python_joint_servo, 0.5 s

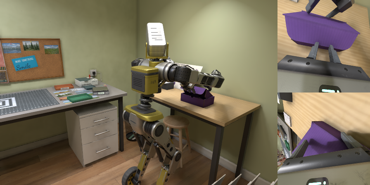R joints 76 17 -74 51 108 -77 -5, 564 -28 95, -11 60 -79, 51 -65 -56, 110. L joints 96 0 -106 114 48 -92 117, 406 -61 120, 71 -2 -71, -2 -100 0, 34. Torso joints 355. Base. Camera -828 -871 531, 61 74 -29, 78 -63 1
right.servo_j([1.325, 0.297, -1.289, 0.894, 1.879, -1.349, -0.079])
right.gripper.move(0.110)
left.servo_j([1.676, 0.003, -1.855, 1.982, 0.835, -1.606, 2.046])
left.gripper.move(0.034)
torso.move(0.355)
base.move(0.000, 0.000, 0.000)

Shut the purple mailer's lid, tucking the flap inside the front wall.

right.servo_j([1.318, 0.288, -1.290, 0.876, 1.881, -1.352, -0.084])
left.servo_j([1.690, 0.028, -1.872, 1.890, 0.834, -1.510, 1.968])
